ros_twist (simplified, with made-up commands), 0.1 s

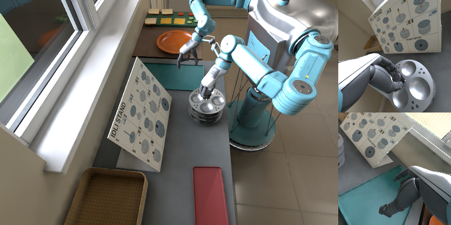R 508 -73 106, 1 17 -99, 100 -2 1, 52, tips 18 -4 123, 21 93 125, 6 34 76. L 493 201 163, -9 -5 -99, -86 -50 11, 24, tips 16 -29 124, 24 -67 125, 7 -67 125. Base. Camera 780 745 810, -11 -59 -80, -97 23 -3

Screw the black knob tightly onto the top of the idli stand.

right_twist: {linear: {x: 0.000, y: 0.000, z: 0.000}, angular: {x: 0.00, y: 0.00, z: 0.00}}
right_gripper: {position: 0.051}
right_thumb: {thumb_x: 0.000, thumb_y: 0.000, thumb_z: 0.000}
right_index: {index_x: 0.000, index_y: 0.000, index_z: 0.000}
right_middle: {middle_x: 0.000, middle_y: 0.000, middle_z: 0.000}
left_twist: {linear: {x: 0.004, y: 0.001, z: -0.022}, angular: {x: 0.00, y: 0.00, z: 0.00}}
left_gripper: {position: 0.009}
left_thumb: {thumb_x: 0.000, thumb_y: 0.000, thumb_z: 0.000}
left_index: {index_x: 0.000, index_y: 0.000, index_z: 0.000}
left_middle: {middle_x: 0.000, middle_y: 0.000, middle_z: 0.000}
cmd_vel: {linear: {x: 0.000, y: 0.000}, angular: {z: 0.00}}
